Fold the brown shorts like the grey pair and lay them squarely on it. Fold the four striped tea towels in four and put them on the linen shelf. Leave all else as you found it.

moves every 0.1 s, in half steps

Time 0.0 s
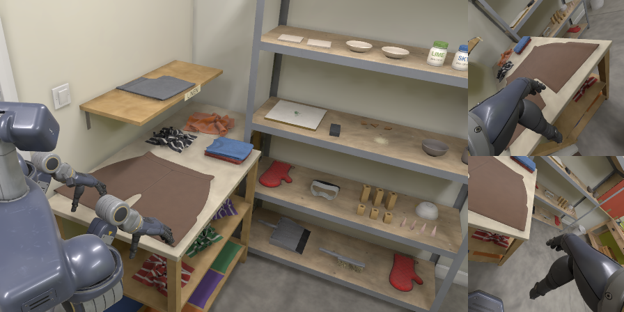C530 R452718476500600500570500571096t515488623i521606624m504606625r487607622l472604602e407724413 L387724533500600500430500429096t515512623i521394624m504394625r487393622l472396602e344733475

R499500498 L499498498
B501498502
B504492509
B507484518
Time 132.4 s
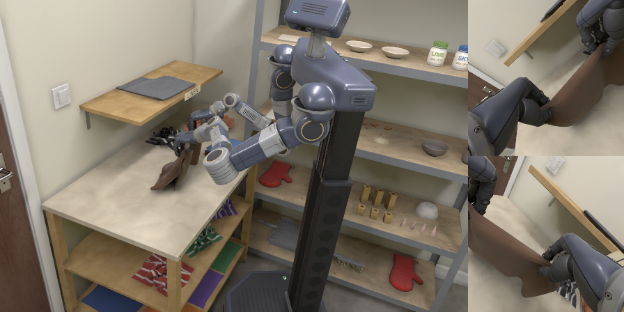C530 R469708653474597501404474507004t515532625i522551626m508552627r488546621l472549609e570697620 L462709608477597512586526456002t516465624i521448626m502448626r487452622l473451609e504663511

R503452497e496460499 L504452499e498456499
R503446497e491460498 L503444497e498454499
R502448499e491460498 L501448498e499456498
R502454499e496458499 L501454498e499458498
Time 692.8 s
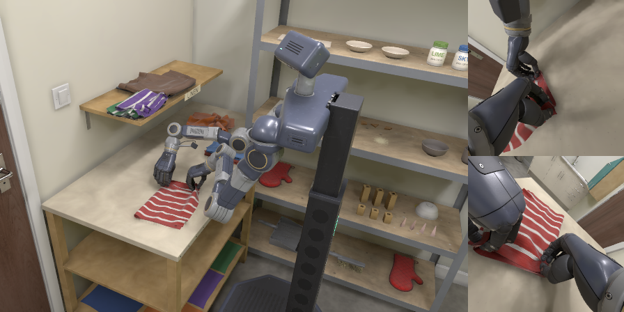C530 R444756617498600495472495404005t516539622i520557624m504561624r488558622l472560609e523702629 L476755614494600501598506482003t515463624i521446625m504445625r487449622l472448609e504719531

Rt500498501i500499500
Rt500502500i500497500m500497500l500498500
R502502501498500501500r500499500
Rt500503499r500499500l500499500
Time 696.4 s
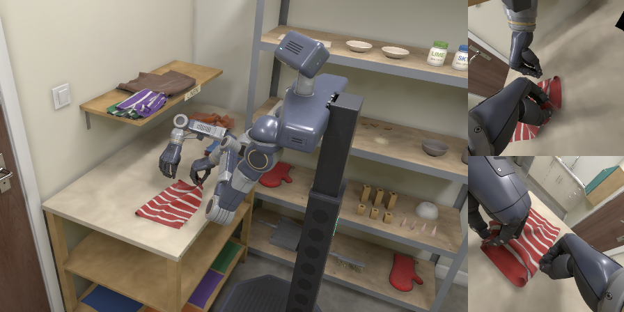C530 R450743613498600493472493404000t514540625i521549625m504550625r488551622l473553609e528708628 L481743608495600501598505482001t515462623i521445625m504446625r487450622l472449609e505720529

R505498505t501487500i501516502m500514501r499517501l498512501
R507500511t501477500i502527501m500526501r500522501l499521501
R509500512502500499500t500478500i500523500m500519500r501517499l501521499
R511502512i499516498m500514499r501509499
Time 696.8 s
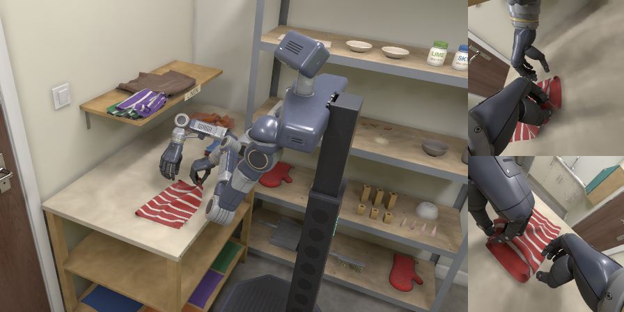C530 R452743616498600494472494404039t515519625i522574627m504573626r488572622l472575610e529708628 L481743608495600501598505482001t515462623i521445625m504446625r487450622l472449609e505720529

R511502512t500495499m500506499r500507499l501508499
R509502512
R509502510
R509504510502498499500
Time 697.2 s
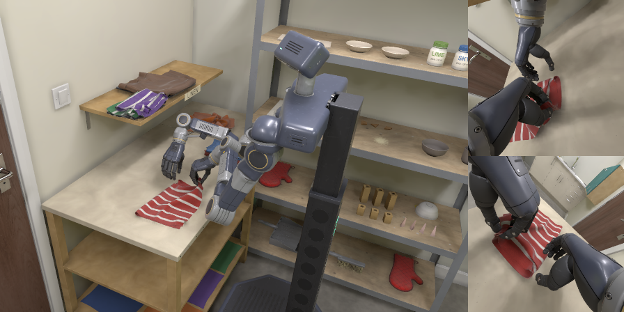C530 R453744618498600494472494404046t515517624i521577625m504577625r487578622l472580609e530709629 L481743608495600501598505482001t515462623i521445625m504446625r487450622l472449609e505720529

R508504508
R510504506502500499500
R510506506
R508508508502500499500
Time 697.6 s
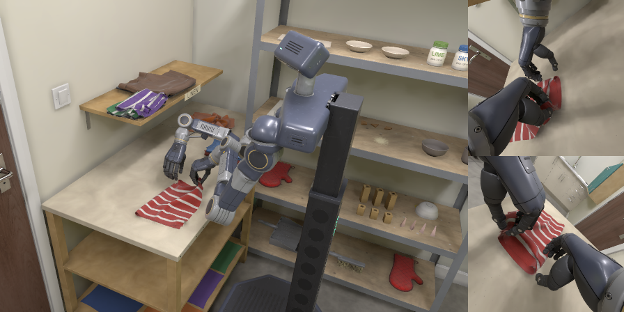C530 R455745620499600496472495404046t515517624i521577625m504577625r487578622l472580609e531710630 L481743608495600501598505482001t515462623i521445625m504446625r487450622l472449609e505720529

R508508506
R510510506502500499500
R509512504
R507510502502500499500
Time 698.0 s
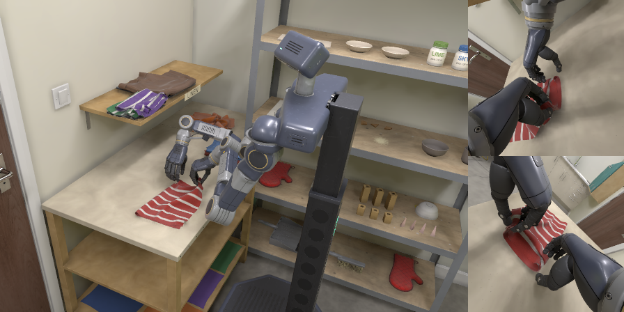C530 R457748621499600497472497404046t515517624i521577625m504577625r487578622l472580609e533711630 L481743608495600501598505482001t515462623i521445625m504446625r487450622l472449609e505720529

R505508503
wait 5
R501498498
hold
R501498498
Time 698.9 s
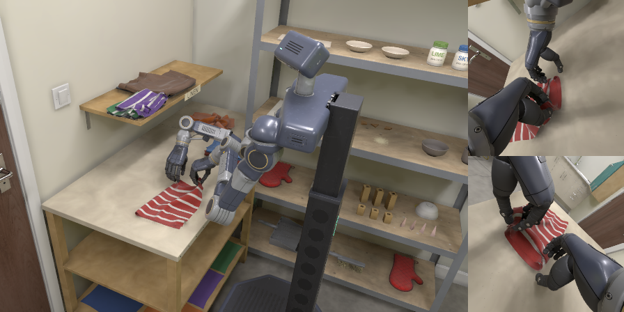C530 R457749622499600497472497404046t515517624i521577625m504577625r487578622l472580609e533711630 L481743608495600501598505482001t515462623i521445625m504446625r487450622l472449609e505720529

hold
hold
R504502499
R504508499
R506514498
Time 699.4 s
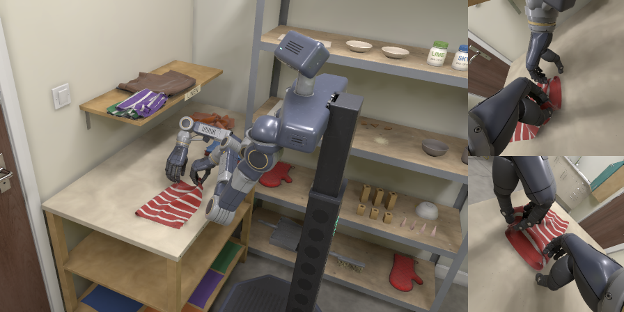C530 R457750622499600497472497404046t515517624i521577625m504577625r487578622l472580609e533712630 L481743608495600501598505482001t515462623i521445625m504446625r487450622l472449609e505720529

R506518498
R506520498
R504520499
R502516499
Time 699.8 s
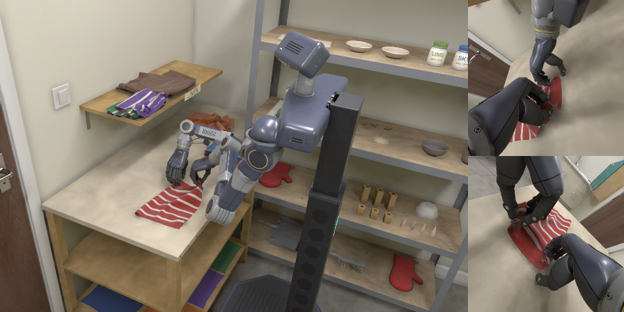C530 R458754622499600497472497404045t515517624i521577625m504577625r487578622l472580609e534712630 L481743608495600501598505482001t515462623i521445625m504446625r487450622l472449609e505720529

R504516499
hold
hold
R501500498t500504500i501497500m500496500r500496500l500497500
Rt500512500i500489500m500488500r500488500l500489500
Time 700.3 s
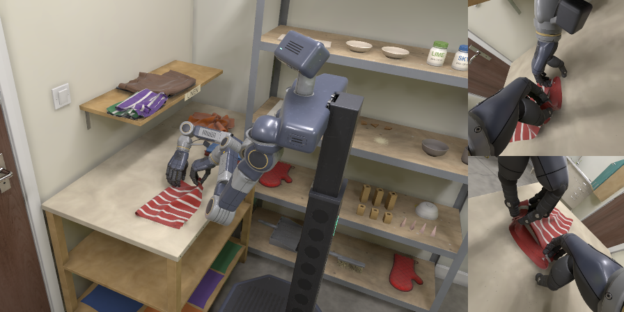C530 R458756622499600497472497404043t515517624i521576625m504575625r487576622l472578609e535713630 L481743608495600501598505482001t515462623i521445625m504446625r487450622l472449609e505720529

R501500496i500489500r500488500
Rt500501500i500499500m500501500r500495500l500495500
R501502498t501505499i500497499m500500499r500496500l500496500
R501502498t501510498i500494499m500498499r500497500l500496500
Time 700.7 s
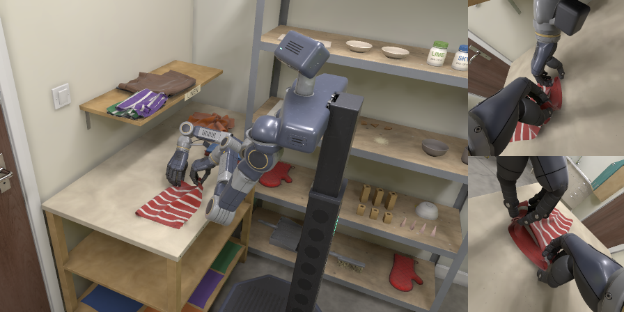C530 R458756621499600497472497404029t515526624i521570625m504570625r487567622l472569610e534713629 L481743608495600501598505482001t515462623i521445625m504446625r487450622l472449609e505720529

R501500496t501515497i500492499m500494499
R501500496498500501500
Ri500494499m500497500r500498500l501498500
R501500498t500504499i500495499m500497500r500497500l501497500
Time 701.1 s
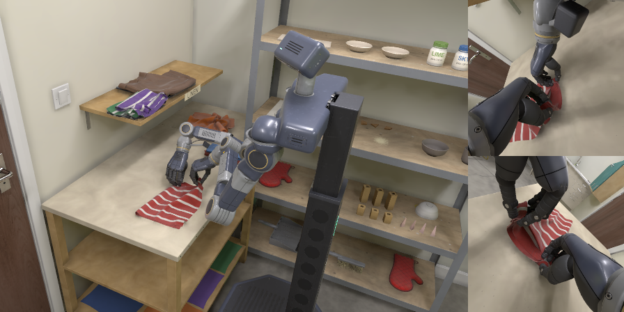C530 R457756620499600496472496404011t516538621i521564624m504564624r487563622l472565610e534713629 L481743608495600501598505482001t515462623i521445625m504446625r487450622l472449609e505720529

hold
R501500498t500504499i500495499m500498500r500497500l500497500
Rt500502500m500498500
Rt500500501i500499500m500499500r500498500l500498500
Rt500497501
Rt500496502i500501501m500500501r500498500l500498500
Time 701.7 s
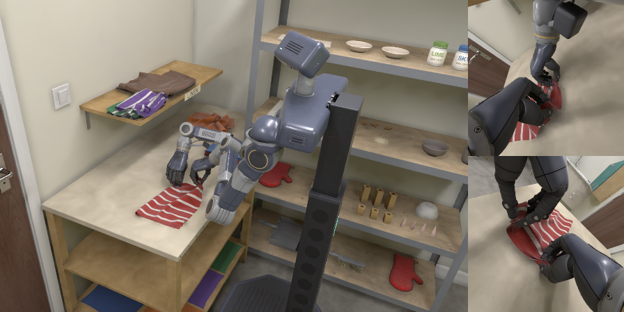C530 R457756620499600496472496404006t516539622i521560624m504561624r487559622l473561610e534713629 L481743608495600501598505482001t515462623i521445625m504446625r487450622l472449609e505720529

hold
Rt500502500i500498500m500499500
R502500499498500501500t501507498i500496499m500497499r500498500l500498500
Rt501508498i500495499
R502502499498500501500
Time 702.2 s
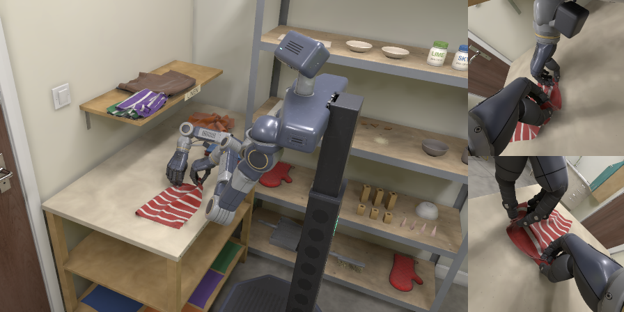C530 R457756620499600495472495404003t516540622i521559624m504559624r487557622l472559610e534713629 L481743608495600501598505482001t515462623i521445625m504446625r487450622l472449609e505720529

Rm500498500r500499500l500499500
Rt500505498i499496499m500498500r500499500l500499500
Ri499495499r500498500
Rt500506498m500498500l500499500
hold
Rm500498499l500499500
Rt500506498i500495498m500497499r500499500l500499500
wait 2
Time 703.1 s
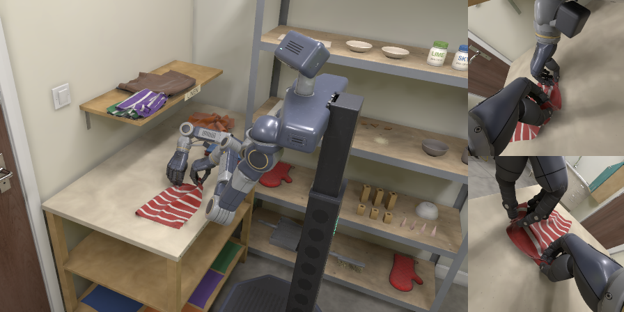C530 R457756620499600494472494404001t516541622i521558625m504557625r487554622l472556610e534713629 L481743608495600501598505482001t515462623i521445625m504446625r487450622l472449609e505720529

R502492499
R502482499 L503500497
R499470498 L507500496
R499462498i500496499l500499500 L509498496
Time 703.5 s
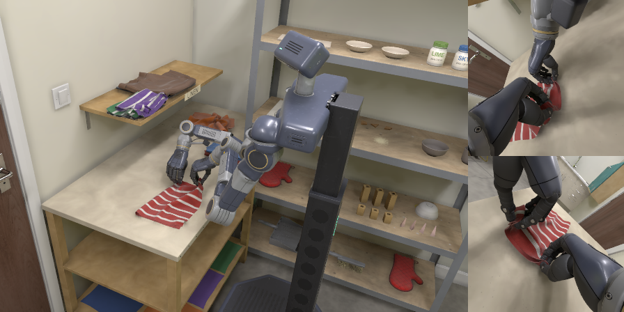C530 R457752620499600495472494404000t516542622i521557624m504556624r487554622l472556610e534712629 L481743607495600501598505482001t515462623i521445625m504446625r487450622l472449609e506721528

R498458494 L509496496
R496460491 L511496495
R494468491t500506498 L512498497
R494478493 L508498498
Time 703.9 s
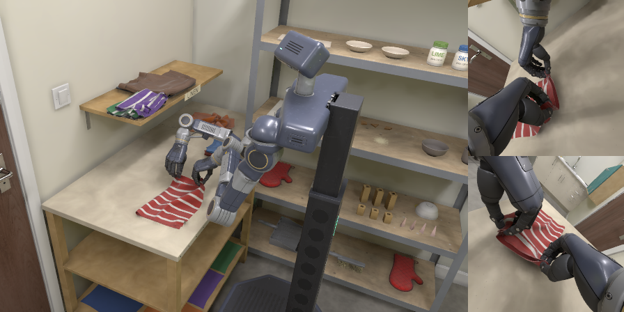C530 R456744619499600495472494404000t516542622i521556624m504556624r487554622l472555610e532711629 L483743607495600501598505482001t515462623i521445625m504446625r487450622l472449609e507721528

R497488497i500496499
R499496498r500499500
hold
hold
Ri499495498 L501498498
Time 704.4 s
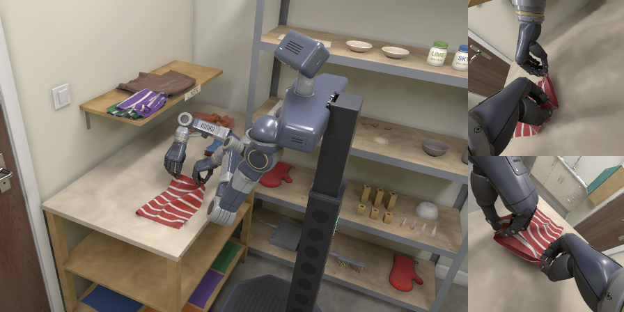C530 R455743618499600495472494404000t516542622i521556625m504556624r487553622l472555610e531710629 L483743606495600501598505482001t515462623i521445625m504446625r487450622l472449609e507721528

R502494499 L501494498
R502484499e500486500 L502486499e498486501
R502474499e500472500 L502474499e498472501
R501466498e500464500 L504466499e500464500
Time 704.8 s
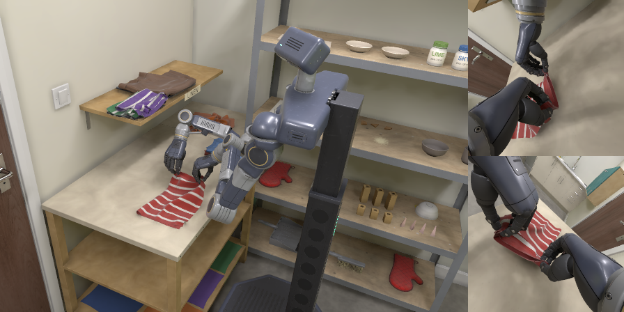C530 R455739618499600495472494404000t516542622i521556624m504556624r487553622l472555610e531707629 L483738606495600501598505482001t515462623i521445625m504446625r487450622l472449609e507718528

R503460497e498460501 L504460499e498462501
R502450499e498458501 L502452499e497458503
R502450499e496456501 L500448500e495456505
R502456499e498458501 L502454499e497458503
